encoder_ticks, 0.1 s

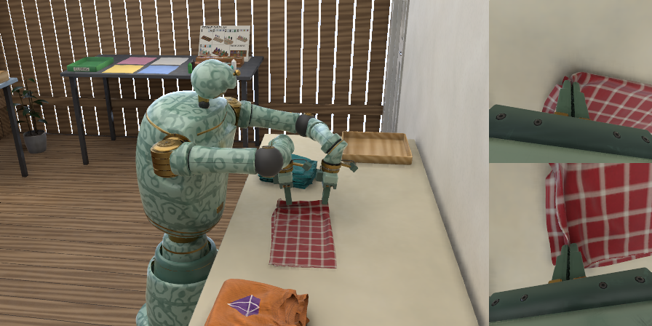R joints 107 -2 -102 103 -126 96 60, 402 72 42, 15 -1 -99, 30 -95 6, 2. L joints 91 25 -79 89 125 -118 -61, 528 99 51, -11 -4 -99, 29 -96 1, 2. Torso joints 222. Base. Camera 857 -1534 919, -33 85 -40, 94 35 -3
3266,2028,882,3225,610,3138,2728,2,3078,2335,1146,3061,3466,710,1358,2,222,0,0,2048

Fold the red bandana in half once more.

3243,2028,867,3226,590,3120,2745,0,3078,2336,1146,3062,3466,710,1358,0,222,0,0,2048
